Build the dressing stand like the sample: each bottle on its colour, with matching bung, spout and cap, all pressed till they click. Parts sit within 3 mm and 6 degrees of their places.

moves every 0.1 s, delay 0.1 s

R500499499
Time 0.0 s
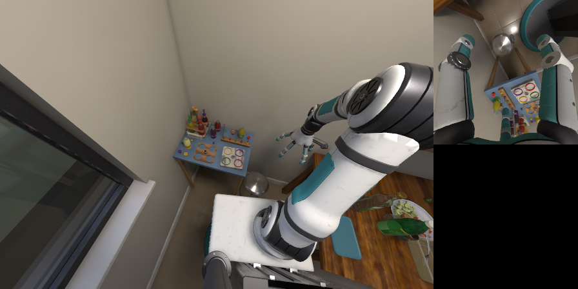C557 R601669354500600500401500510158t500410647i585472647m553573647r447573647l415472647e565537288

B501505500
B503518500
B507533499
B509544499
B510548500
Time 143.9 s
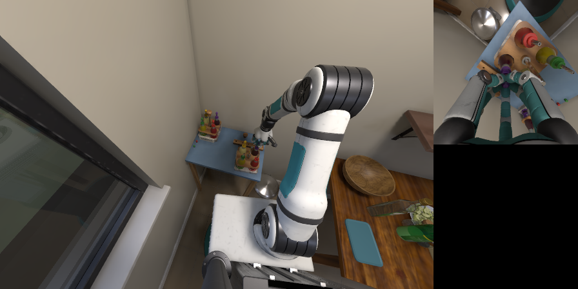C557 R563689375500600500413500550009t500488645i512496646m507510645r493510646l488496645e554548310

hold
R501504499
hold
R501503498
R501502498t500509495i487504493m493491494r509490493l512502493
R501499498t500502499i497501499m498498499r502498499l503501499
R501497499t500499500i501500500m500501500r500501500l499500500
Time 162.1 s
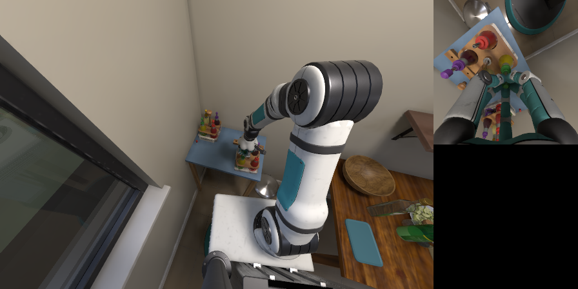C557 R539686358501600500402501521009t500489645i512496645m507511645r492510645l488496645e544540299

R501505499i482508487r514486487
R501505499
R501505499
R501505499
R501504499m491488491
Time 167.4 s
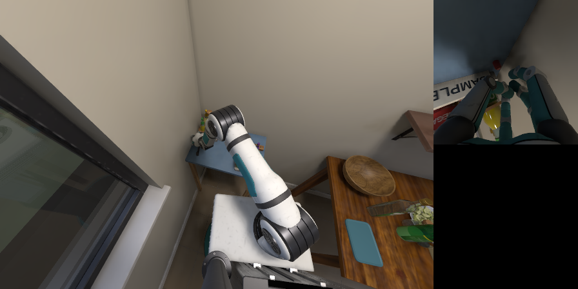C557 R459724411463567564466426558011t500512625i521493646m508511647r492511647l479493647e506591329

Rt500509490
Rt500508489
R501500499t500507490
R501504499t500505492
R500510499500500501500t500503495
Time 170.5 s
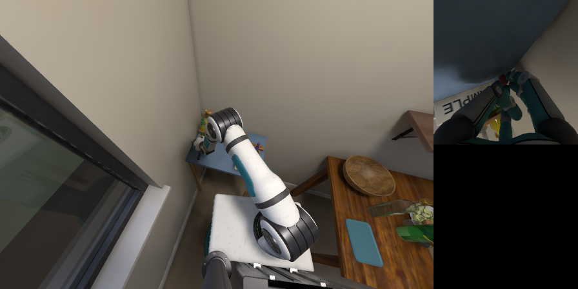C557 R461730404463567564467426558021t500527599i513495648m508511647r492511647l486497648e505594330

R508503473
R505506483
R502505492
R501503497
hold
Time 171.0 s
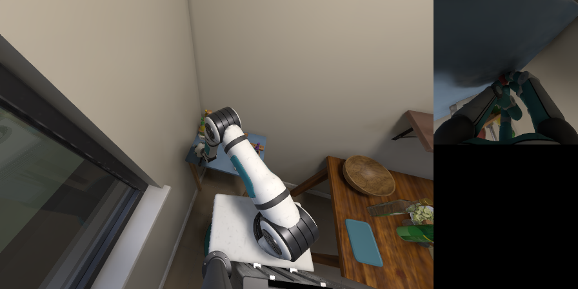C557 R463732394462567564467426558021t500527599i513494648m508511647r492511647l486497648e503593328

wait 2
Ri504499500m502503500r498503500l496499500
R501499499
Ri504499500m502503500r498503500l496499500
Rt500501501i504499500l496499500
Ri504499500l496498500
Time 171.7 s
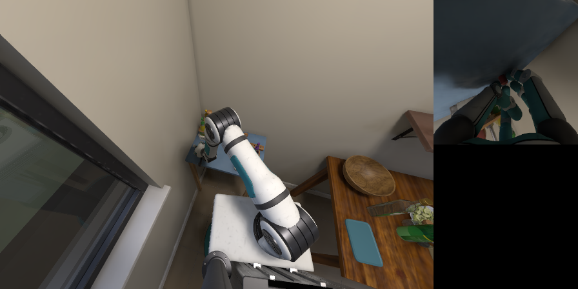C557 R464732394462567564466426558025t500527599i516494648m510514647r490514646l483496648e503593328

Ri504500500
Ri504500500l497498500
Rt500499499i504499500l496498500
hold
Ri501500499l499499499
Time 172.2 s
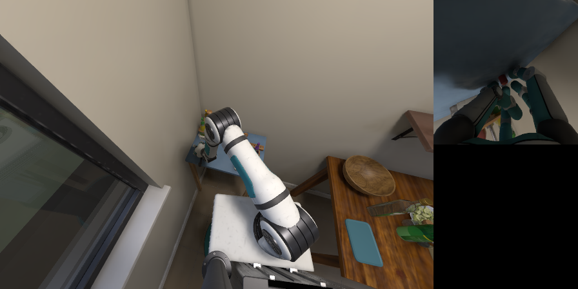C557 R464732394462567564466426558027t500528599i522493647m511515647r489515647l478493647e503593328

Rl500500499
hold
R501498499t500501501
R501492499
R501485499
R501478499
R501475499
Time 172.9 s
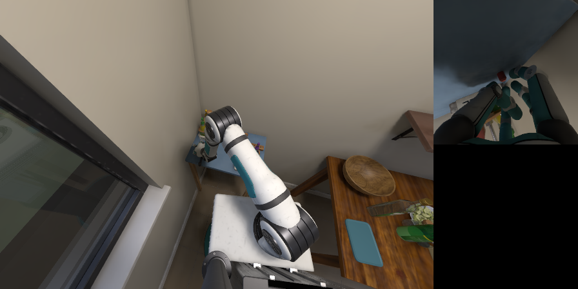C557 R464730394462567564466426558027t500528600i523493646m511515647r489515647l477493646e504590328

R501479499t500499499
R500486499
R501493499
hold
hold
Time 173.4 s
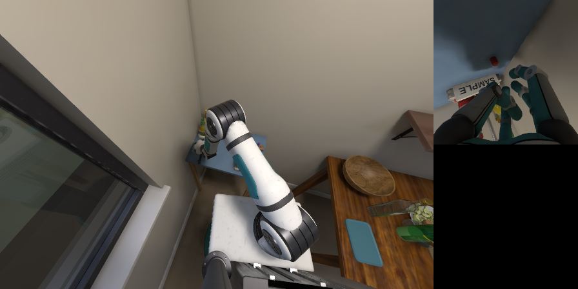C557 R464721394462567564466426558027t500527599i523493646m511515647r489515647l477493646e505583325

Rt500501501
R500499499t500490522i494502500m499499500r501499500l507502500
R500500499498501499500t500454547i497501500m501502500r498502500l503501500
R500501500494502498500t500455540i501500500m504505500r496505500l499500500
R500502501488503497500t500459522i507498500m506508500r494508500l493498500
R501503501482505496500
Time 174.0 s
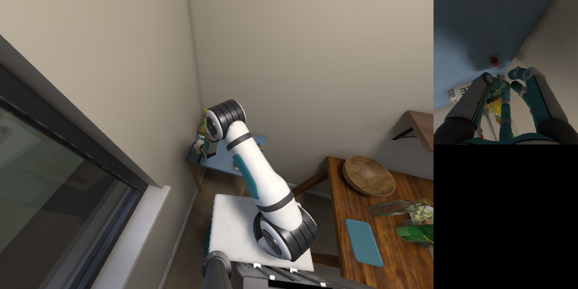C557 R463722394464570562466429561016t500492641i520494647m512516647r488516646l480494646e505582325

R501503501477507493500m503504500
R499503501473508491500i502499500l498499500
R498503501472510490500
R500504502473510489500
R501504502477509489500
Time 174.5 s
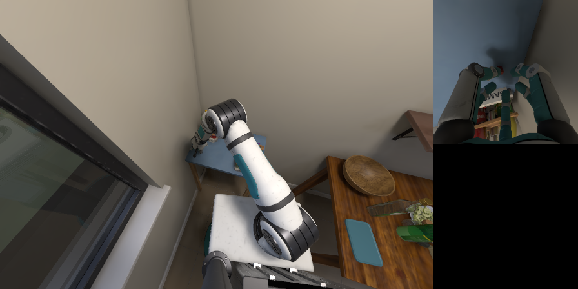C557 R463725394481593530470465589040t500472647i526492647m516522647r484522647l474492647e505583325

R500504501481508490500
R500503500486506492500
R501502499491504494500
R501501498
hold
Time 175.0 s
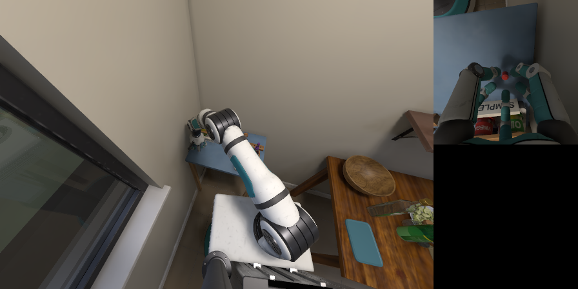C557 R464728394499600501479499598040t500472647i526491647m516523647r484523647l474491647e503596329

R501499499500500500500
hold
hold
R501505499t500502500i499500500m499499500r501499500l501500500
R500511499500500501500t500505500i496501500m497496500r503496500l504501500
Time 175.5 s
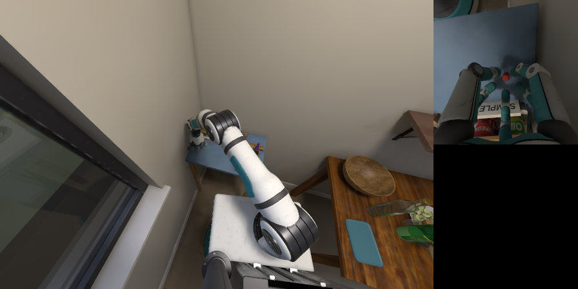C557 R464728394500600500479500598040t500472647i526491647m516523647r484523647l474491647e503596329

R500512499t500508500i493502500m495493500r505494500l507502500
R501509499t500510500i490503500m494492500r506492500l510503500
R501504499500499500500t500506500i489504500m493491500r506491500l511504500
Rt500506500i495502500m496495500r503495500l505502500
R501499499500500500500t500505499i495502499m497496499r503495499l505502499
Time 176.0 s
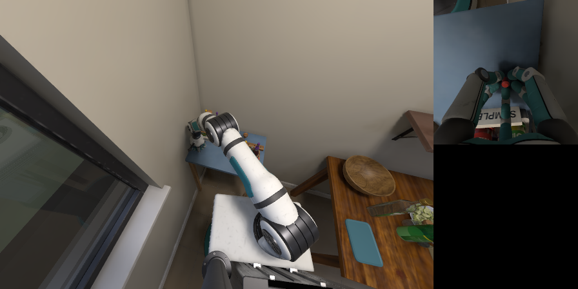C557 R463733394500600500479500598020t500483647i517494647m510514647r489515647l483494647e503601330

R502498499t500505498i494502497m496495497r504495497l506502497
R505493497t500509495i487504493m492489492r508489493l513504493
R509486495t500513492i483506489m489485488r511485488l517506489
R517480492500499500500t500512493i484505490m490486490r510486490l516505490
R526476489500498500500
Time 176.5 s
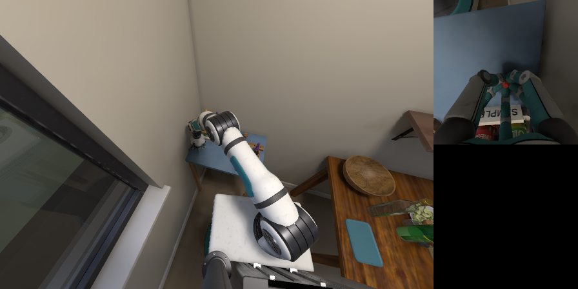C557 R465731394500600500479500598010t500487646i512496646m507510646r492510646l488496646e504597330

R534473486500498500500t500512493i484506489m490485489r511486489l517505489
R540470483500497500500i484507489m489485489
R543468481
R543467481499498500500
R542467481499497500500r511485489
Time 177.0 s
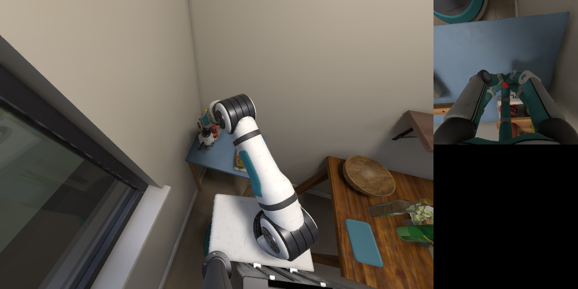C557 R483717386499600500475499597009t500488646i511496645m507510646r492510646l488496646e513576326

R543466481500497499500
R543466481500497499500
R543466482
R543467482499497500500
R543468481499497499500
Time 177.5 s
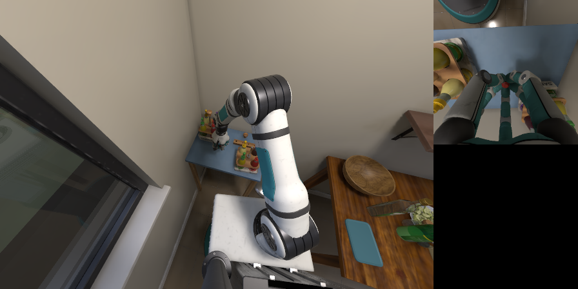C557 R505699377499600500470499596009t500488646i511496645m507510646r492510646l488496646e527557317

R543469481499497499500
R543471482
R543475482500498500500
R543479481500497500500
R543483481500497499500i485507490m490486489r511486489
